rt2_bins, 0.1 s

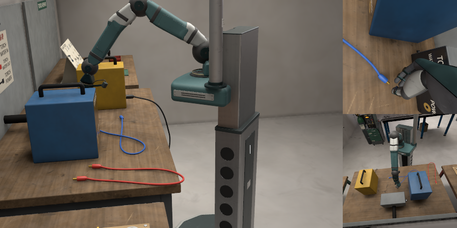R 559 233 916, 8 -48 -87, 30 85 -44, 11, tips 15 34 125, 22 60 126, 4 59 126. Base. Camera -631 1584 1507, 46 -83 -32, -88 -47 -3

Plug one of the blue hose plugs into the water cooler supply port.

0 122 129 122 127 130 135 226 128 128 128 128 128 128 128 128 128 128 128 128
